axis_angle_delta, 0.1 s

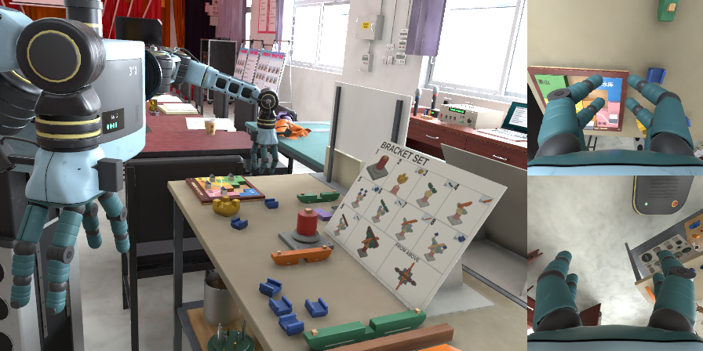R 268 -390 257, 0 0 -100, 0 100 0, 112, tips 19 -66 131, 19 66 131, -19 66 131, -19 -66 131. L 292 604 105, 0 3 -100, 57 -82 -2, 32, tips 19 24 131, 19 -24 131, -19 -23 131, -19 23 131. Base. Camera 535 -786 503, -16 94 -29, 98 19 6

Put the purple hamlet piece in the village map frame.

right position: 0.0 0.0 0.0; rotation: 1.00 -0.07 -0.03 0.1
left position: 6.8 -3.3 0.2; rotation: -0.59 -0.50 0.64 0.7; gripper: 3.1; thumb: 0.0 0.0 0.0; index: 0.0 0.0 0.0; middle: 0.0 0.0 0.0; ring: 0.0 0.0 0.0
base: 0.0 0.0 0.0
